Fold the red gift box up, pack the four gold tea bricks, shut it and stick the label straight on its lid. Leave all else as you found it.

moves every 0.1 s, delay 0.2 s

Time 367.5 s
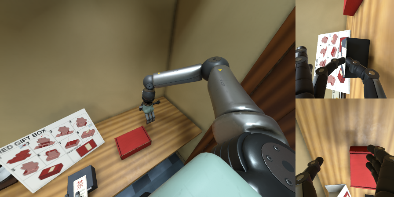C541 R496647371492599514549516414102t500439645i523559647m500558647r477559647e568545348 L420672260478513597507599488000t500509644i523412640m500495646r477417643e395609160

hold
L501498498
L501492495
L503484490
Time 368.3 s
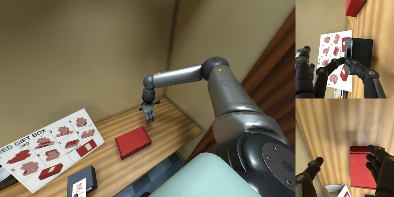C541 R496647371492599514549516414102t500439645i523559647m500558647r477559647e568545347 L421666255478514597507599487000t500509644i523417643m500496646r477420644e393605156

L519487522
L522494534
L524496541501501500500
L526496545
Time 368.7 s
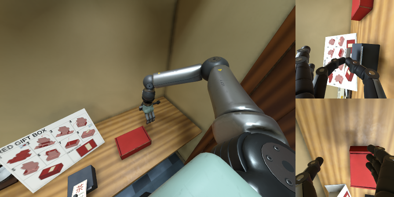C541 R496647372492599514549516414102t500439645i523559647m500558647r477559647e568545348 L428657259478514597507599487000t500509644i523417643m500496646r477420644e395606156

L526496547e519533527
L527496547e521533531
L527496547e523531532
L527496547e525528533
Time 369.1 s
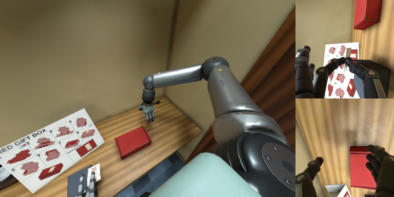C541 R496647371492599514549516414102t500439645i523559647m500558647r477559647e568545348 L439655279479513597507599488000t500509644i523417643m500496646r477420644e404620167

L527496547e526526535
L527496546e527524537
L528498544e528521538
L530499544
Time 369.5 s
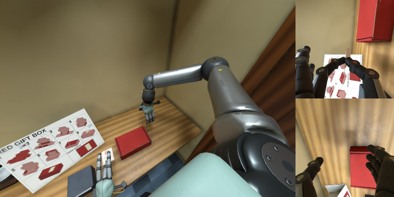C541 R496647371492599514549516414102t500439645i523559647m500558647r477559647e567545347 L449654298479513597507599488000t500509644i523417643m500496646r477420644e412630178

L534501541
L538504536
L542506532
L541507528e537505532
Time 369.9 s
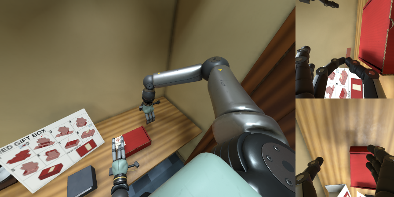C541 R496647371492599514549516414102t500439645i523559647m500558647r477559647e568545347 L465654319479513597507599488000t500509644i523417643m500496646r477420644e431639197

L534506522
L523504514
L511502506
hold
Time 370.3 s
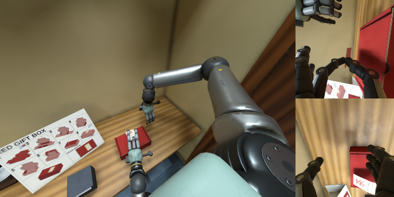C541 R496647371492599514549516414102t500439645i523559647m500558647r477559647e567545347 L479657330479513597506599488000t500509644i523417643m500496646r477420644e443640207

hold
hold
hold
L500500499
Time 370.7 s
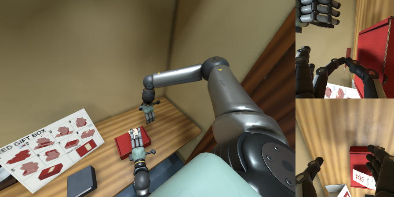C541 R496647371492599514549516414102t500439645i523559647m500558647r477559647e567545347 L482658332479513597507599488000t500509644i523417643m500496646r477420644e446640209

L501506497498500499500
L501512496496500498500
L501513496493500496500
L501511497490500495500
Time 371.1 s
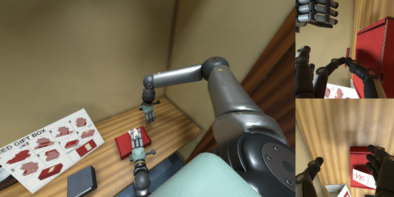C541 R496647371492599514549516414102t500439645i523559647m500558647r477559647e567545347 L483661332480517596508598485000t500509644i523417643m500496646r477420644e446640208

L501509497487500493500
L500508497485500492500
L500507497487500492500
L500504498490500495500
